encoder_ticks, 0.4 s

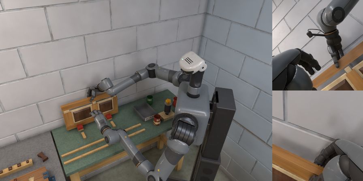R joints 72 49 -77 85 39 -64 115, 764 -158 233, 31 26 -91, 74 -67 6, 15, tips 18 29 123, 25 62 125, 6 61 124, -14 60 120. L joints 14 23 -33 103 16 -4 11, 637 8 217, 67 -53 -52, -40 33 -86, 62, tips 17 -7 123, 27 -85 125, 6 -86 125, -16 -86 121. Torso joints 719. Base. Camera 112 945 1180, 21 -79 -58, -97 -26 0
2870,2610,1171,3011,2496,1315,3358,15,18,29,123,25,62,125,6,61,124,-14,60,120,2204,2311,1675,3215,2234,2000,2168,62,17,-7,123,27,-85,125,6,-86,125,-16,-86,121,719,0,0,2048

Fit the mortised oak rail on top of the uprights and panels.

2864,2615,1172,3017,2490,1325,3360,1,25,68,104,23,39,114,6,49,118,-14,58,119,2203,2311,1676,3216,2234,2000,2168,63,17,-7,123,27,-85,125,6,-86,124,-16,-86,121,719,0,0,2048
